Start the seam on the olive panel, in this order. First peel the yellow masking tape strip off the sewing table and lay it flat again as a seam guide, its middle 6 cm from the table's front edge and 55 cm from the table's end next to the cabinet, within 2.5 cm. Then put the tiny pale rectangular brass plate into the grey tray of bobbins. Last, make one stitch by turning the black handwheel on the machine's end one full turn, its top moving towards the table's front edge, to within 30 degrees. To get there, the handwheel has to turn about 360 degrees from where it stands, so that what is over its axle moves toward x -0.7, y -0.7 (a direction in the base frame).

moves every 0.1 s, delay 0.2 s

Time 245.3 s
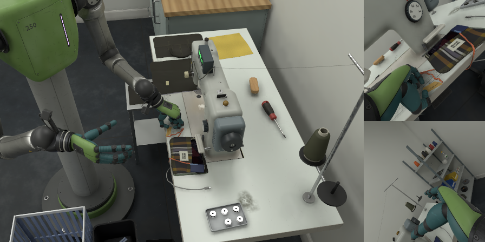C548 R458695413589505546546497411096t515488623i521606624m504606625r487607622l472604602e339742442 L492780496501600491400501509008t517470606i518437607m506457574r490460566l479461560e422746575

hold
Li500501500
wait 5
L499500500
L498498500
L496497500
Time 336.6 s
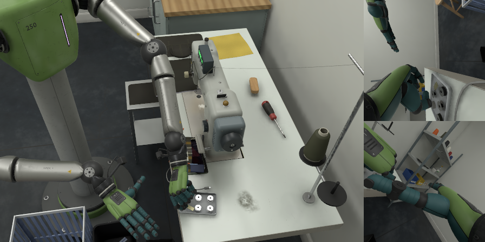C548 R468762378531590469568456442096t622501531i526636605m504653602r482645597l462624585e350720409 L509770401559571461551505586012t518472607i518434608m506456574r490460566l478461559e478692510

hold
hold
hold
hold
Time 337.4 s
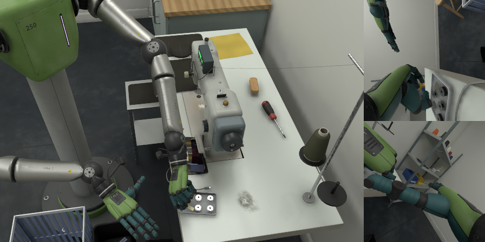C548 R468762378531590469568456442096t622501531i526636605m504653602r482645597l462624585e350720409 L509770401559571461551505586012t518472607i518434608m506456574r490460566l478461559e478692510

hold
hold
hold
hold
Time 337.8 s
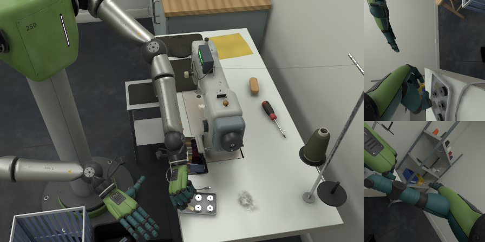C548 R468762378531590469568456442096t622501531i526636605m504653602r482645597l462624585e350720409 L509770401559571461551505586012t518472607i518434608m506456574r490460566l478461559e478692510

hold
hold
hold
hold
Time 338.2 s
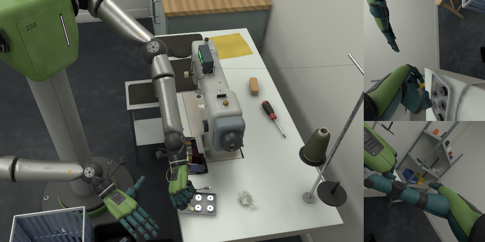C548 R468762378531590469568456442096t622501531i526636605m504653602r482645597l462624585e350720409 L509770401559571461551505586012t518472607i518434608m506456574r490460566l478461559e478692510

hold
hold
hold
hold
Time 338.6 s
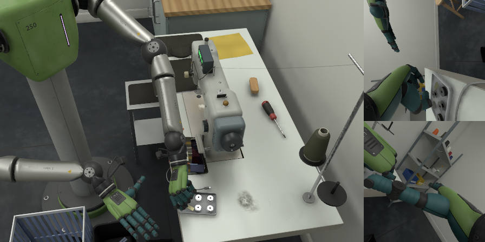C548 R468762378531590469568456442096t622501531i526636605m504653602r482645597l462624585e350720409 L509770401559571461551505586012t518472607i518434608m506456574r490460566l478461559e478692510

hold
hold
hold
hold
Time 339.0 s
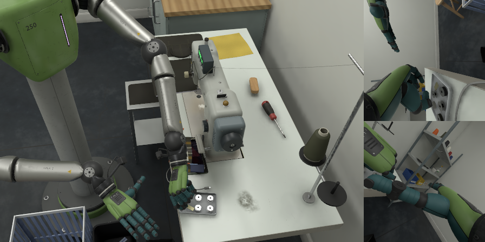C548 R468762378531590469568456442096t622501531i526636605m504653602r482645597l462624585e350720409 L509770401559571461551505586012t518472607i518434608m506456574r490460566l478461559e478692510

hold
hold
hold
hold
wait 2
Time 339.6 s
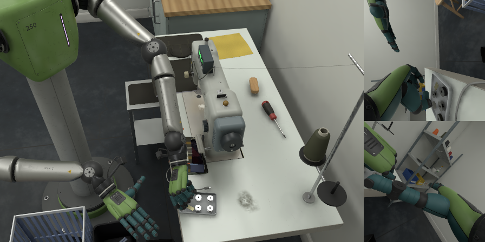C548 R468762378531590469568456442096t622501531i526636605m504653602r482645597l462624585e350720409 L509770401559571461551505586012t518472607i518434608m506456574r490460566l478461559e478692510

hold
hold
hold
hold
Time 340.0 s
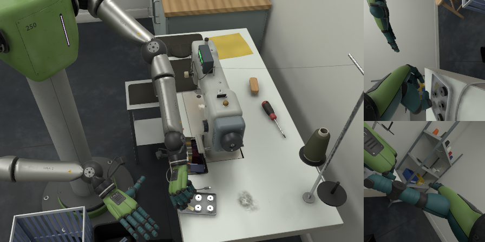C548 R468762378531590469568456442096t622501531i526636605m504653602r482645597l462624585e350720409 L509770401559571461551505586012t518472607i518434608m506456574r490460566l478461559e478692510

hold
Rt501502500i500502498
Rt501518508
Rt492551525i501504495
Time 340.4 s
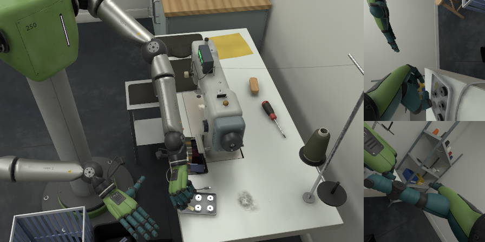C548 R468762378531590469568456442096t622501531i526636605m504653602r482645597l462624585e350720409 L509770401559571461551505586012t518472607i518434608m506456574r490460566l478461559e478692510

Rt467577536
Rt442579531i501506493l499499500
Rt442553519
Rt460525508l499500500
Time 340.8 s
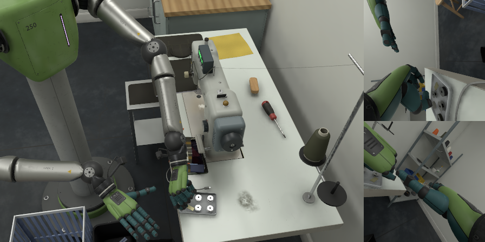C548 R468762378531590469568456442065t607565562i526638604m504653602r482645597l462623585e350720409 L509770401559571461551505586012t518472607i518434608m506456574r490460566l478461559e478692510

Rt487506503i500500499
Rt495498506i501499501m500482515r500495505l499499501
Rt494490512i502487511m500433524r502461523l501486512
Rt486484516i503481513m501396493r506411510l509442517
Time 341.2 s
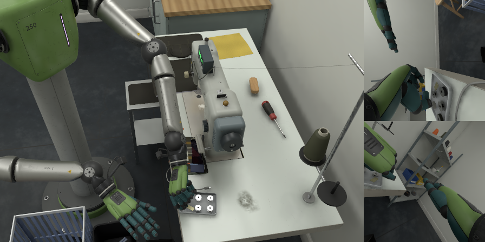C548 R468762378531590469568456442029t560602575i526639603m504653603r482645598l460623585e350720409 L509770401559571461551505586012t518472607i518434608m506456574r490460566l478461559e478692510

Rt477481514i502480513m501412448r507402464l517418487
Rt480488507i501488506m502458444r505440438l514436458
Rt489495500r502484453l511475458
Rt497497500i500498500m500499493l503499479
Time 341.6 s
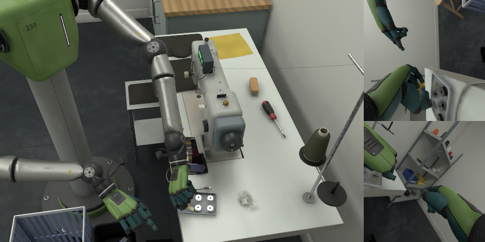C548 R468762378531590469568456442000t539584594i529614621m506540584r489541590l471546590e350720409 L509770401559571461551505586012t518472607i518434608m506456574r490460566l478461559e478692510

Rt500497501i500501499m500501494l501501493
Rt500499501i500501499r500500499l500500498
Rt500499500i501503498m500501497l500500498
Rt500499500
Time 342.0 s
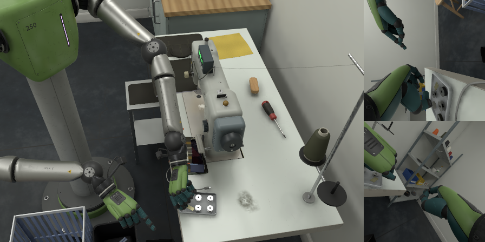C548 R468762378531590469568456442000t533579594i528607624m506540565r490537559l478537556e350720409 L509770401559571461551505586012t518472607i518434608m506456574r490460566l478461559e478692510

hold
hold
Ri500504498
hold
hold
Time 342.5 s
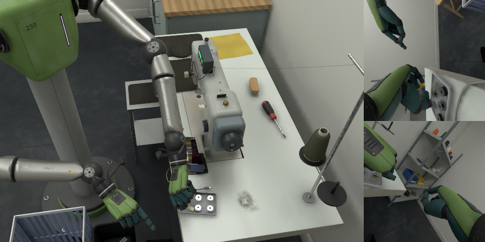C548 R468762378531590469568456442000t533578594i529606624m506540564r490537559l478537555e350720409 L509770401559571461551505586012t518472607i518434608m506456574r490460566l478461559e478692510

hold
hold
hold
hold
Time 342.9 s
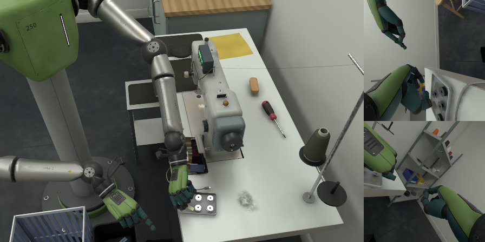C548 R468762378531590469568456442000t533578594i528606624m506540564r490537559l478537555e350720409 L509770401559571461551505586012t518472607i518434608m506456574r490460566l478461559e478692510

hold
hold
hold
hold
hold
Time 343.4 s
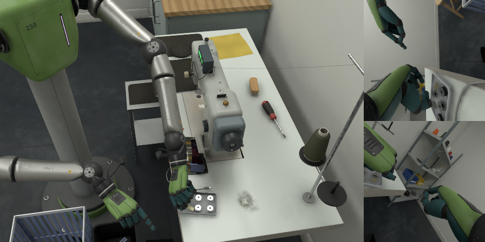C548 R468762378531590469568456442000t533578594i528606624m506540564r490537559l478537555e350720409 L509770401559571461551505586012t518472607i518434608m506456574r490460566l478461559e478692510

hold
hold
hold
hold
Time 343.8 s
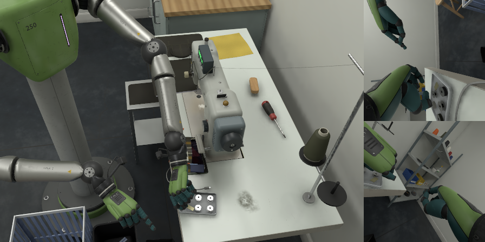C548 R468762378531590469568456442000t533578594i528606624m506540564r490537559l478537555e350720409 L509770401559571461551505586012t518472607i518434608m506456574r490460566l478461559e478692510

hold
hold
hold
hold
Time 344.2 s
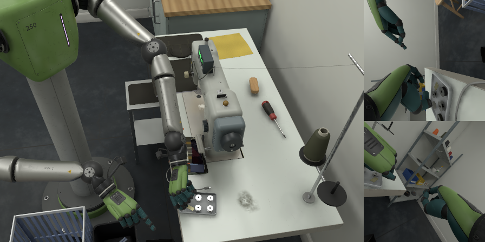C548 R468762378531590469568456442000t533578594i528606624m506540564r490537559l478537555e350720409 L509770401559571461551505586012t518472607i518434608m506456574r490460566l478461559e478692510

hold
hold
hold
hold
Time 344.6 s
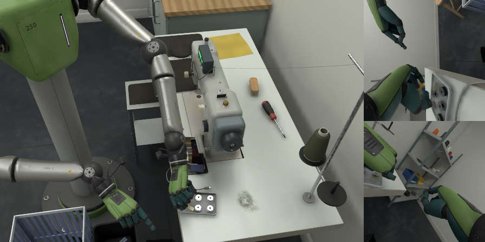C548 R468762378531590469568456442000t533578594i528606624m506540564r490537559l478537555e350720409 L509770401559571461551505586012t518472607i518434608m506456574r490460566l478461559e478692510

hold
hold
hold
L498492510
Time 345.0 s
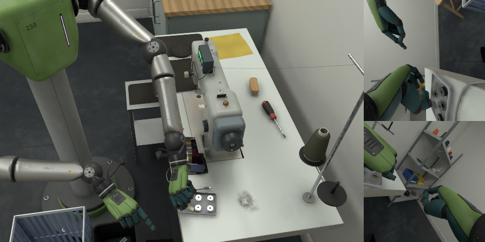C548 R468762378531590469568456442000t533578594i528606624m506540564r490537559l478537555e350720409 L509770401559571461551505586012t518472607i518434608m506456574r490460566l478461559e478692510

L496482520
L496475531499498502500e521515554
L492473539497495503500e517519561
L491478542495491505500e505528560
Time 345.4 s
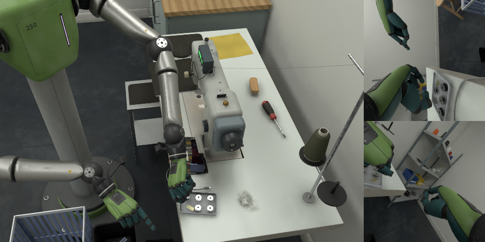C548 R468762378531590469569456442000t533578594i528606624m506540564r490537559l478537555e350720409 L508765407559571461550506586012t518472607i518434608m506456574r490460566l478461559e483695520

L491485542493488506500e494534555
L490491538493487507500
L490493538493486507500
L490493538492486507500
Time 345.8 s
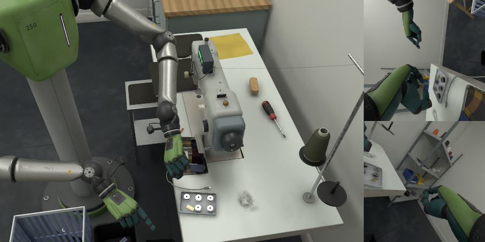C548 R468762378531590469568456442000t533578594i528606624m506540564r490537559l478537555e350720409 L504756425558573464536517592012t518472607i518434608m506456574r490460566l478461559e486706546

L489493538492486507500
L488494538493486508500
L489494537493487508500
L490495537493487507500
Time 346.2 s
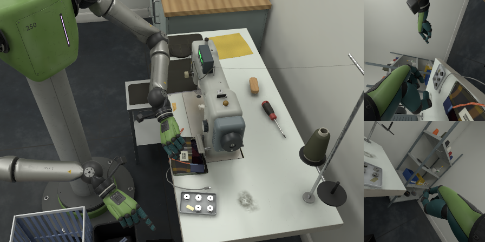C548 R468762378531590469568456442000t533578594i528606624m506540564r490537559l478537555e350720409 L500752442557575467514531594012t518472607i518434608m506456574r490460566l478461559e478718564

L491496537493486507500
R502501507501499502500 L492498538492486507500
R505502516502497504500 L493501538492487507500
R509502526503496506500 L494503539493486507500
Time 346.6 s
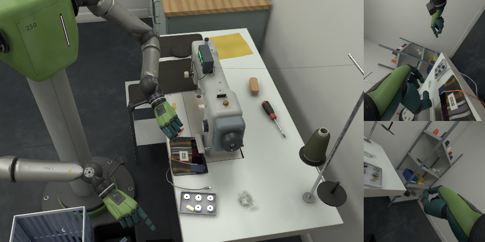C548 R468762379531590469569457442000t533578594i528606624m506540564r490537559l478537555e350720409 L497749459555578470490541590012t518472607i518434608m506456574r490460566l478461559e468725579

R511503532504495508500 L495503538493486507500e472504530
R512503534504494509500 L495503538493487507500
R513503535504494509500 L495503539493487507500
R512504535504494509500 L495503539493486507500
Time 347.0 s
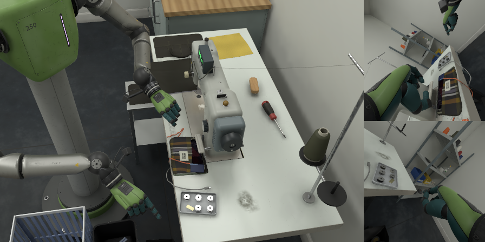C548 R471764391524594476576467445000t533578594i528606624m506540564r490537559l478537555e355720409 L494750476552581472467549581012t518472607i518434608m506456574r490460566l478461559e456728594

R512504533504494508500e521497504 L496502538493486507500
R513509533504495507500e522498506 L496502537493487507500
R514513531503496507500 L496502536493487507500
R513518526503497505500 L496502533494488506500
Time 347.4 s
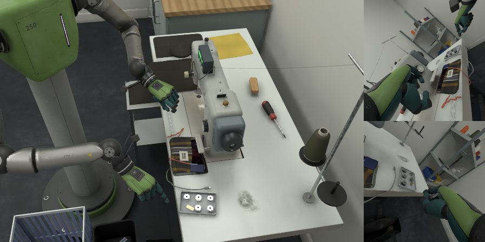C548 R477766406513598483584480450000t533578594i528606624m506540564r490537559l478537555e364719411 L493751494548583473446552566012t518472607i518434608m506456574r490460566l478461559e442728606

R512521519502498503500 L497502528495490505500
R508521512 L497502523496492504500
R505517505 L498501519496493504500e485495510
R502512501 L499501512
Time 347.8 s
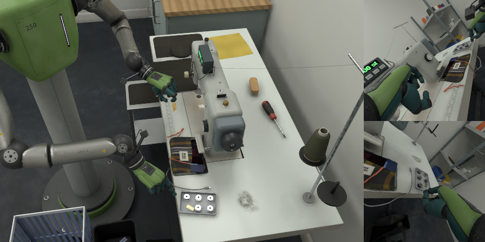C548 R482774417507599488588488453000t533578594i528606624m506540564r490537559l478537555e373721417 L491752508545585473431552551012t518472607i518434608m506456574r490460566l478461559e429725615

L500501504500498501500
L500500500500499500500
hold
hold
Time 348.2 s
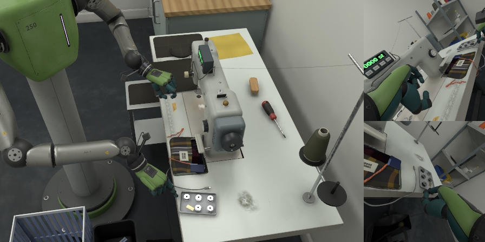C548 R483778417507599487588488453000t533578594i528606624m506540564r490537559l478537555e374722420 L491752512543586473427551546012t518472607i518434608m506456574r490460566l478461559e425724618

hold
hold
hold
hold
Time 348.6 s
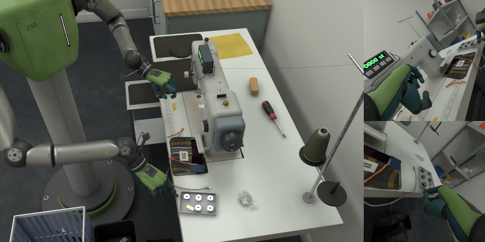C548 R483778417507599487588488453000t533578594i528606624m506540564r490537559l478537555e374722420 L491752512544586473427551545012t518472607i518434608m506456574r490460566l478461559e425724618

R501500500
R504499499
R507498497
R508498496
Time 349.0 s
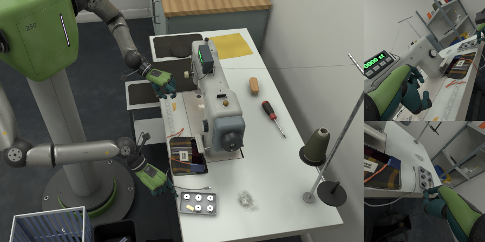C548 R483778417507599487587488453000t533578594i528606624m506540564r490537559l478537555e374722420 L491752512544586473427551545012t518472607i518434608m506456574r490460566l478461559e425724618

R507499495
R508500494
R509500492
R511500491
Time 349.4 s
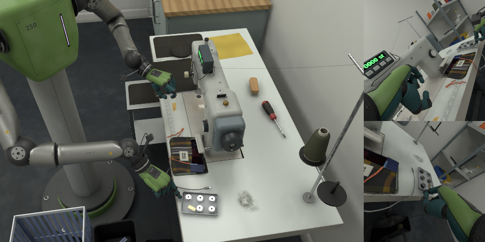C548 R487778415507599487588488453000t533578594i528606624m506540564r490537559l478537555e377721420 L491752512544586473427551545012t518472607i518434608m506456574r490460566l478461559e425724618

R512500491
R511500491
R510500492
R508500493
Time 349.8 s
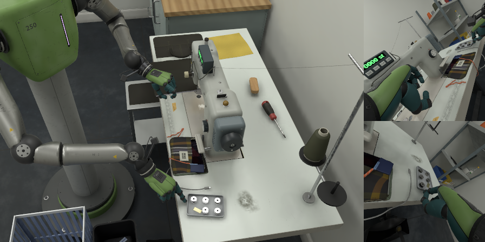C548 R491778411507599488588488453000t533578594i528606624m506540564r490537559l478537555e382719421 L491752512544586473427551545012t518472607i518434608m506456574r490460566l478461559e425724618

R506499495
hold
R501500500
hold
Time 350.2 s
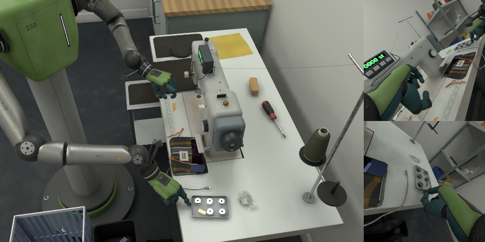C548 R494777408507599488588488453000t533578594i528606624m506540564r490537559l478537555e385717422 L491752512544586473427551545012t518472607i518434608m506456574r490460566l478461559e425724618

hold
hold
R499500501
R498500507
R496501513
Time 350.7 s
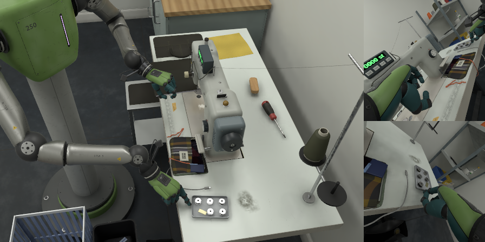C548 R495778408507599488588488453000t533578594i528606624m506540564r490537559l478537555e385717422 L491752512544586473427551545012t518472607i518434608m506456574r490460566l478461559e425724618

R497500519e498503501
R499500521
R502499518
R503500513
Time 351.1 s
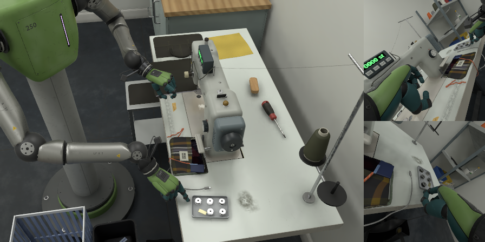C548 R493778412507599488587488453000t533578594i528606624m506540564r490537559l478537555e384719423 L491752512544586473427551545012t518472607i518434608m506456574r490460566l478461559e425724618

R503500504
R504501498
R505500495
R507500493
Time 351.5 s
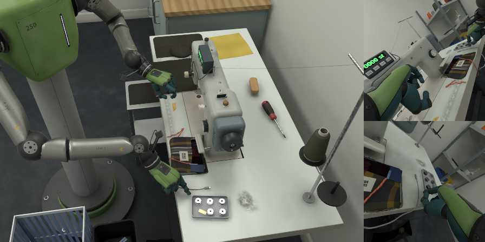C548 R494778419507599487587488453000t533578594i528606624m506540564r490537559l478537555e386719425 L491752512544586473427551545012t518472607i518434608m506456574r490460566l478461559e425724618

R509499490
R510500488
R510500487
R512499487
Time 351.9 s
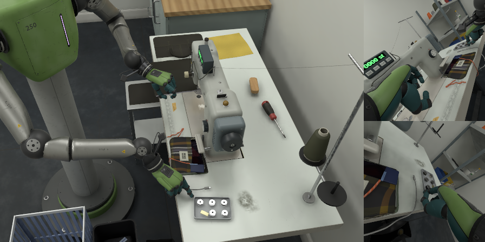C548 R498778416507599488588488453000t533578594i528606624m506540564r490537559l478537555e389718425 L491752512544586473427551545012t518472607i518434608m506456574r490460566l478461559e425724618

R512499486
R512500486
R511500487
R510500489
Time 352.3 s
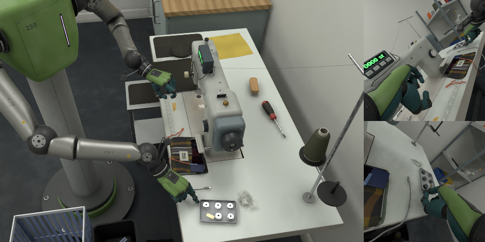C548 R502778410507599488588488453000t533578594i528606624m506540564r490537559l478537555e394714427 L491752512544586473427551545012t518472607i518434608m506456574r490460566l478461559e425724618

R508499491
R505500494
R503500496
hold
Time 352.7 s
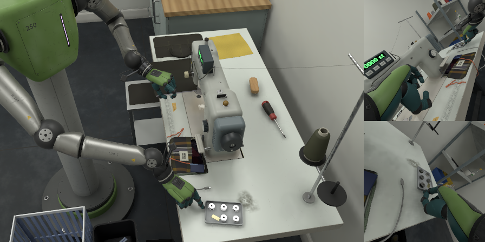C548 R507778405507599488588488453000t533578594i528606624m506540564r490537559l478537555e400710429 L491752512544586473427551545012t518472607i518434608m506456574r490460566l478461559e425724618

hold
hold
hold
hold
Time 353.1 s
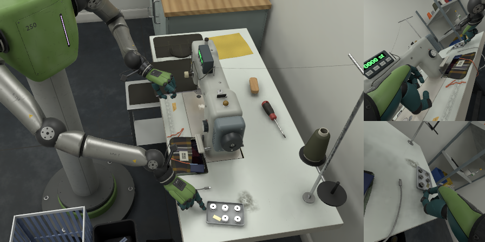C548 R507778404507599488588488453000t533578594i528606624m506540564r490537559l478537555e401709430 L491752512544586473427551545012t518472607i518434608m506456574r490460566l478461559e425724618

hold
hold
hold
hold
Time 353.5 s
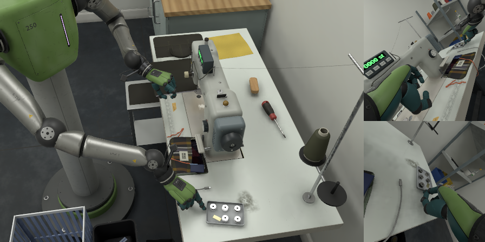C548 R507778404507599488588488453000t533578594i528606624m506540564r490537559l478537555e401709430 L491752512544586473427551545012t518472607i518434608m506456574r490460566l478461559e425724618

hold
hold
hold
hold
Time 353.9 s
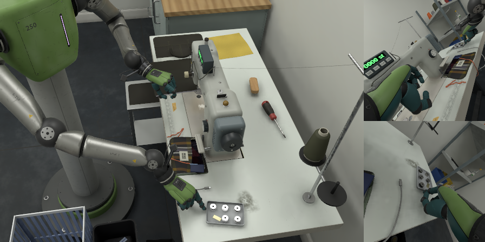C548 R507778404507599488588488453000t533578594i528606624m506540564r490537559l478537555e401710430 L491752512544586473427551545012t518472607i518434608m506456574r490460566l478461559e425724618

hold
hold
hold
hold
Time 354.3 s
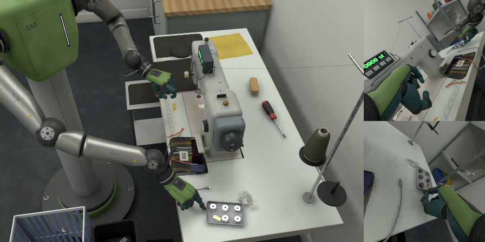C548 R507778404507599488588488453000t533578594i528606624m506540564r490537559l478537555e401710430 L491752512544586473427551545012t518472607i518434608m506456574r490460566l478461559e425724618

hold
hold
hold
hold
